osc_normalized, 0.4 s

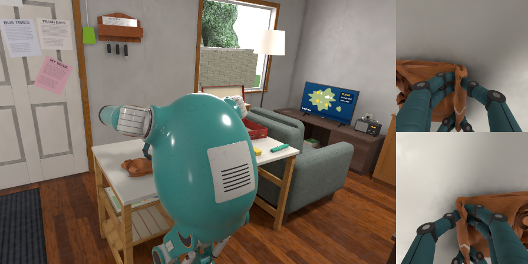R 368 -6 28, 6 12 -99, 0 99 12, 3, tips 0 -9 145, 12 11 146, -12 11 147. L 477 -8 30, -6 12 -99, 0 -99 -12, 5, tips 0 5 144, 12 -17 146, -12 -16 146. Base. Camera -748 536 684, 77 -54 -34, -56 -83 6

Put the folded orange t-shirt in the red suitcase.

[0.003, 0.046, 0.158, -0.048, 0.010, 0.001, 1.00, 0.000, 0.000, 0.000, 0.000, 0.000, 0.000, 0.000, 0.000, 0.000, 0.005, 0.042, 0.158, -0.035, 0.008, -0.002, 0.99, 0.000, 0.000, 0.000, 0.000, 0.000, 0.000, 0.000, 0.000, 0.000, 0.000, 0.000, 0.000]
